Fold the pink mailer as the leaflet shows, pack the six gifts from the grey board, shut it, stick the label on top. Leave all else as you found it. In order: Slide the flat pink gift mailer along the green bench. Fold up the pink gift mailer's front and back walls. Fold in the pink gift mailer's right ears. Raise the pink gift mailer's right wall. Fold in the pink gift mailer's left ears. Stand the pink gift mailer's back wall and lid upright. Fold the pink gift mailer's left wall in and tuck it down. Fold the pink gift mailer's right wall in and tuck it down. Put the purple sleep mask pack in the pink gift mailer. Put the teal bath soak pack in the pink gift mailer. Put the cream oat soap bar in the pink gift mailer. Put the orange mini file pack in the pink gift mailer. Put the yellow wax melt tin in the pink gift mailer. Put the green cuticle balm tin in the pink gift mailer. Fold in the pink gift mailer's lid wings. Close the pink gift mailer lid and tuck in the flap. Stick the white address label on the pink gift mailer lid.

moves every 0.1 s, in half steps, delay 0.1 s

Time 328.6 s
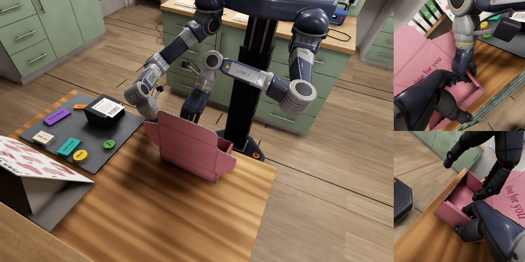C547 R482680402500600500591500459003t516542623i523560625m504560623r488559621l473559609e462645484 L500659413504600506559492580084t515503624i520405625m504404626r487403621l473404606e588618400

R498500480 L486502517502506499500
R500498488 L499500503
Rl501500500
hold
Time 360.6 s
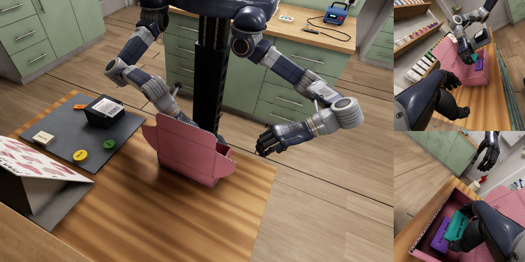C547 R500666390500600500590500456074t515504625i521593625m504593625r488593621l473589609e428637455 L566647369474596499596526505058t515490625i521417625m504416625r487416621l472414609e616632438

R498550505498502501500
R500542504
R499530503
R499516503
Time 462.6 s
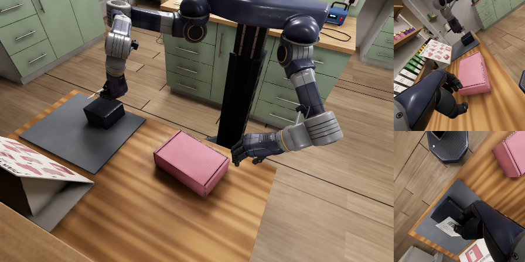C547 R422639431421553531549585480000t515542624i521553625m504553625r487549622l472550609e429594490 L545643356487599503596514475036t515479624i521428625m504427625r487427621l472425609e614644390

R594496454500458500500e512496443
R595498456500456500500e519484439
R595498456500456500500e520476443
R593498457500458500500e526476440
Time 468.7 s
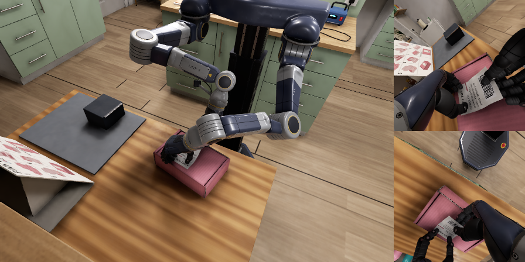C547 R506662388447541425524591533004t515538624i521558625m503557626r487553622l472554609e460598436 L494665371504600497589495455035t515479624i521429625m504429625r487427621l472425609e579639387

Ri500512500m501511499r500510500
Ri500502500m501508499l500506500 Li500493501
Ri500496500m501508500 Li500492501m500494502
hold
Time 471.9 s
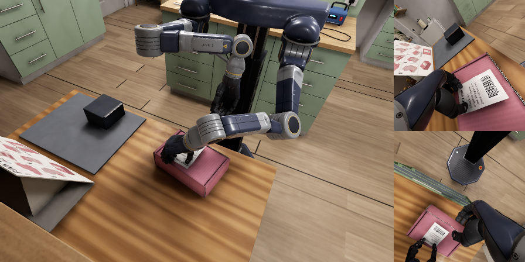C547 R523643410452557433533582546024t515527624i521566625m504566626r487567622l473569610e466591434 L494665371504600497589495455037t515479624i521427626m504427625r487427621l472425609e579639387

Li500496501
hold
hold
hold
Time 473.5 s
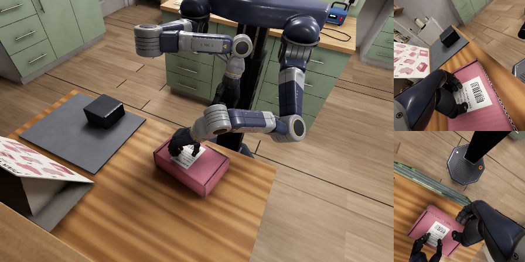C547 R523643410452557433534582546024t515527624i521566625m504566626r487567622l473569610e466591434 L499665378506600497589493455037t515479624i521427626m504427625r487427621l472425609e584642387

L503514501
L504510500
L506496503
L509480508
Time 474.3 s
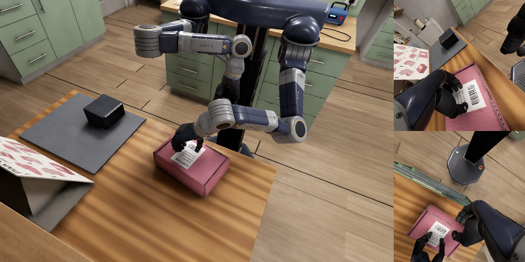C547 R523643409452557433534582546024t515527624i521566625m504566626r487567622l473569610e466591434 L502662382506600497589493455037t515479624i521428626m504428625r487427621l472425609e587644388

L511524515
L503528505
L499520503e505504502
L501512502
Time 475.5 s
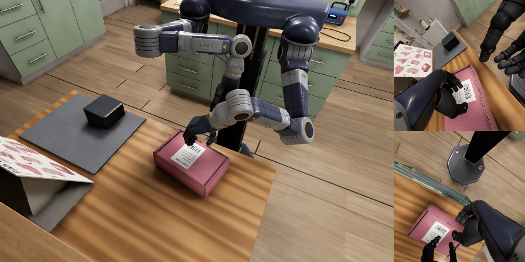C547 R522643410452557433534582546024t515527624i521566625m504566626r487567622l473569610e466591434 L514653382503600498592496460037t515479624i522427625m504428625r487427621l472425609e595645388

L609470453506480510500e578512516
L603470456503482510500e565510518
L580476467502486508500e547506515
L552484478503490505500e539496508
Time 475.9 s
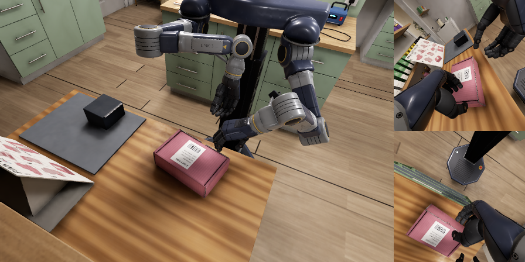C547 R523643409452557433534582546024t515527624i521566625m504566626r487567622l473569610e466591434 L537646371494600501597506475037t515479624i522427625m504428625r487427621l472425609e612648392

L525492491501494502500e524492502
hold
hold
hold
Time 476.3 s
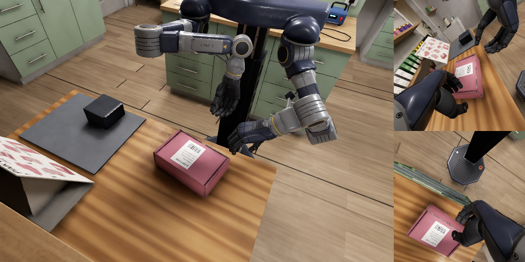C547 R523643409452557433534582546024t515527624i521566625m504566626r487567622l473569610e466591434 L544644368491600502598509480037t515479624i522427625m504428625r487427621l472425609e617648393

hold
L498500501
L497500502
hold
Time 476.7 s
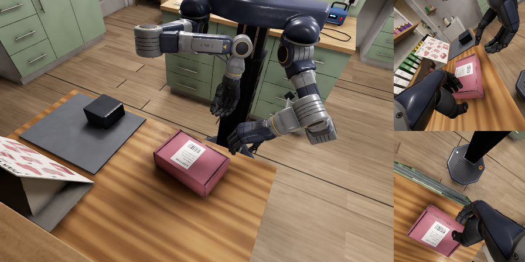C547 R523643409452557433534582546024t515527624i521566625m504566626r487567622l473569610e466591434 L544644368491600502598509480037t515479624i522427625m504428625r487427621l472425609e617648393

hold
hold
R493496508t500492500i500508500m500508500r500509500l500508500 L506494499t500509500i499491500m500491500r500491500l500492500
R486492515t500483500i500517500m500517500r500516500l500516500 L514490492t500517500i499483500m500482500r500484500l500484500
R479484523t500476500i500523500m500519500r500522500l500521498 L522484486t500524500i500477500m500478500r501480501l500479497e519480494
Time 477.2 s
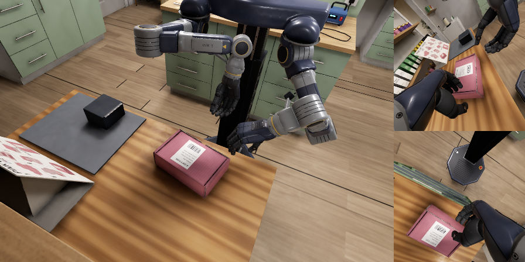C547 R522643410452557433534582546027t515526625i521568625m504568626r487569622l473571610e466591434 L544644368491600502598509480041t515481624i521425625m504425626r487425622l472423609e617647393

R475480528t500474500i500525500m500522500r501519501l500521495 L529480482t500525499i500477499m500475500r500476500l500481493e532468491
R472480532t500476498i500520499m500525499r500524500l500518493 L532478480i500486499r500485500l501490495e527470491
R470480533i500512499m500518499l499512495e469472531 L531478478i500492498m500491499r500490499l500493496e526470492
R469478531i500507498e470458537 L531478478l499495497e528466493
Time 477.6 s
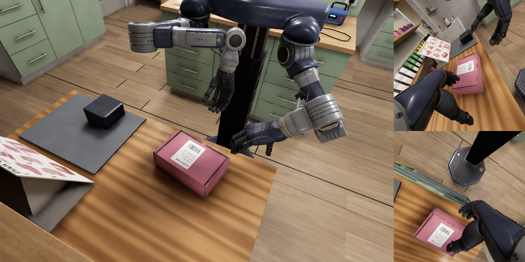C547 R517639415452557433534582546088t515495625i521599625m504597626r488596623l473598605e460589438 L550640363491600501598509480096t515510624i521397625m504396626r487397622l473401605e623642391

R471480530i500503499r500503499l500502499e471470535 L530480481i500498500e522470494
R477484524e477488524 L523484485e516476496
R485490518i500501500 L515488489e512480498
R492494509 L509494495
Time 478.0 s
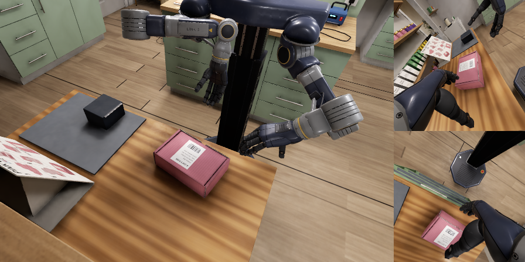C547 R511635421453557433534582546096t515488623i521605624m504606625r487607622l472604602e454583445 L556636359491600502598509480096t515512623i521394624m504394625r488394622l473399604e628636390

hold
hold
hold
hold
hold
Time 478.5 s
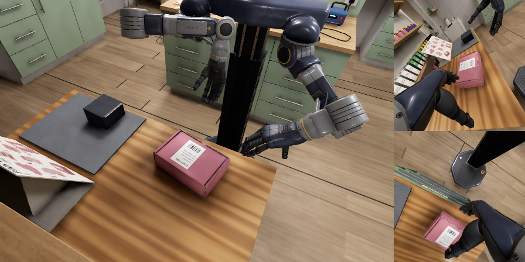C547 R510635422452557433534582546096t515488623i521606624m504606625r487607622l472604603e453583446 L558636358492600502598509480096t515512623i521394624m504394625r488394622l473399604e629634391

R500498504
hold
R500500504
hold
hold
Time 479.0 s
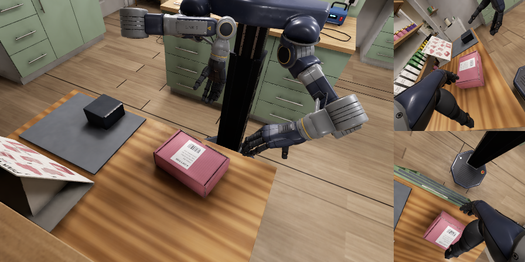C547 R510635422452557433534582546096t515488623i521606624m504606625r487607622l472604603e454582446 L558636358492600502598509480096t515512623i521394624m504394625r488394622l473399604e629634391

hold
hold
hold
hold
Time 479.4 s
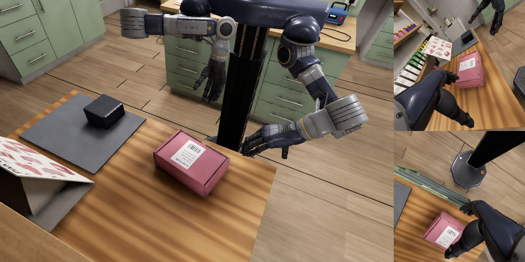C547 R510635422452557433534582546096t515488623i521606624m504606625r487607622l472604603e454582446 L558636358492600502598509480096t515512623i521394624m504394625r488394622l473399604e629635391

hold
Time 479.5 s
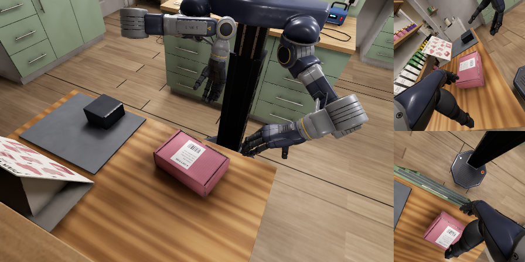C547 R510635422452557433534582546096t515488623i521606624m504606625r487607622l472604603e454582446 L558636358492600502598509480096t515512623i521394624m504394625r488394622l473399604e629635391

hold
hold
hold
hold
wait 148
done
